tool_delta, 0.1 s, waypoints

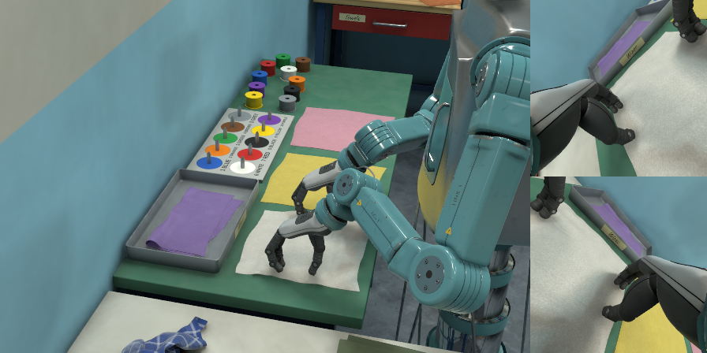R 133 898 1412, -1 100 4, -96 -2 28, 48, tips 15 15 124, 21 78 125, 4 78 125. L 80 897 1226, -2 100 -4, 96 1 -27, 48, tips 15 -16 124, 21 -78 126, 4 -78 126. Base. Camera 917, 1 49 87, 100 -2 0

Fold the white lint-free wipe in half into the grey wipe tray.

R500500511500500500499t500500500i500499500m500500500 L500500512501500501501t500501500i500500500m500500500 B500501500
